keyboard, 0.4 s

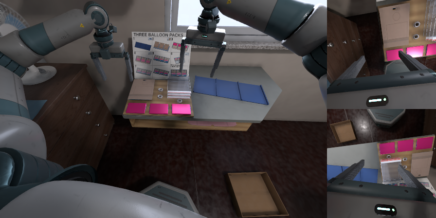R 150 306 480, 0 100 0, -95 0 30, 128. L -235 369 517, 0 100 0, 100 0 -4, 128. Base. Head 18 50. Camera 544, 0 77 64, 100 0 0

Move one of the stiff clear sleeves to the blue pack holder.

R> a3 f4 i2 e3 j1 x40 L> d3 r3 w13 x40
